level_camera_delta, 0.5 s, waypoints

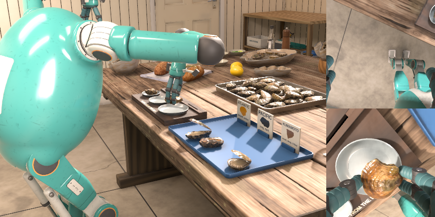R 25 447 1479, -17 99 -3, -33 -8 -94, 47, tips 0 -32 145, 12 32 147, -12 33 146. L -327 201 1828, 0 100 0, 68 0 -74, 126, tips 0 75 145, 12 -74 147, -12 -74 147. Base. Camera 531, -1 31 95, 100 4 0

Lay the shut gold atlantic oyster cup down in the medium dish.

R469492591501569501485t500511498i500492498m500492498 L500500500 B500500500
